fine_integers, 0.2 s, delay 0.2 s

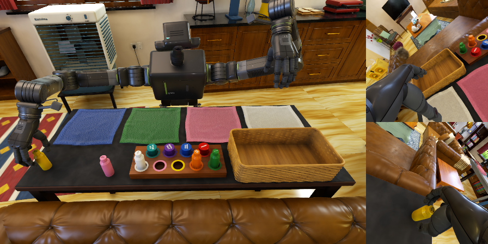R 629 -486 63, 0 0 -100, 96 -27 0, 49, tips 15 15 125, 24 79 126, 7 78 126, -10 40 66, -22 40 59. L 457 341 259, 0 0 -100, -100 1 0, 96, tips 15 12 123, 21 -106 124, 4 -106 125, -13 -107 122, -28 -104 102. Base. Camera 1077 21 572, -77 0 -64, 1 100 -2
62928,-48628,6315,-25008,-18969,15,4892,1519,1456,12452,2407,7879,12558,673,7817,12568,-1010,4041,6611,-2156,3952,5941,45678,34070,25897,22096,-22286,-24,9600,1504,1201,12308,2109,-10566,12423,398,-10619,12530,-1253,-10691,12154,-2811,-10439,10221,0,0,0

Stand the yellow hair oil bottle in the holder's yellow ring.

63002,-48619,6070,-25020,-18955,16,4910,1505,1415,12450,2408,7859,12557,678,7886,12568,-1013,4037,6577,-2135,3953,5954,45680,34076,25887,22089,-22281,-19,9600,1504,1201,12308,2109,-10566,12424,398,-10619,12530,-1253,-10691,12154,-2811,-10439,10221,-10,6,-1
